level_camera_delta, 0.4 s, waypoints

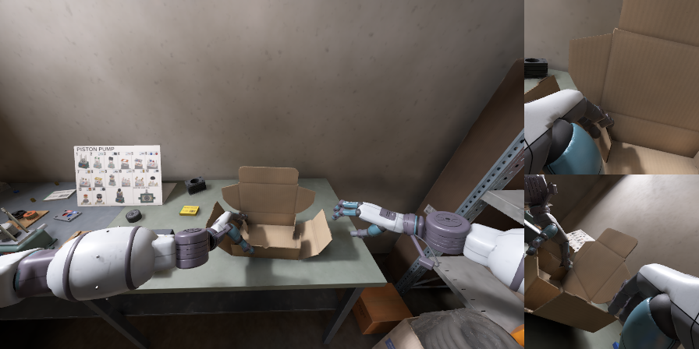R 303 498 439, -39 81 44, -70 -57 43, 69, tips 21 13 153, 30 103 155, 6 103 154. L -62 553 450, 64 74 23, 31 3 -95, 119, tips 21 22 147, 36 -127 155, 4 -123 154. Base. Head 0 33. Camera 622, 0 54 84, 100 0 0

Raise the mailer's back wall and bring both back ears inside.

R508515503505500506501t500500500i500500500m500500500 L500507500496500499500t501499500i494502500m502498500 B500500500
